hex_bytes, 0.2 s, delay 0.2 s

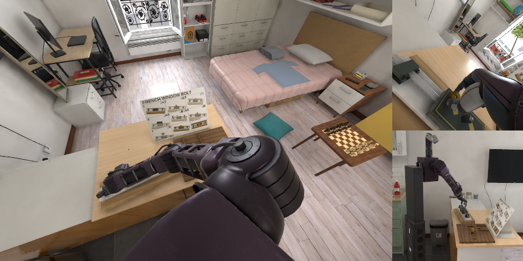R -371 699 200, 0 100 0, -53 0 85, 10, tips 17 24 105, 12 57 105, 6 37 53, -8 36 47, -18 35 42. Base. Head -48 55. Camera 810, 0 82 57, 100 0 0

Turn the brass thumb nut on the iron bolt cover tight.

7FA7FB8057FE7F7362D50800800800800800800800800800800800800800800800800800800800800
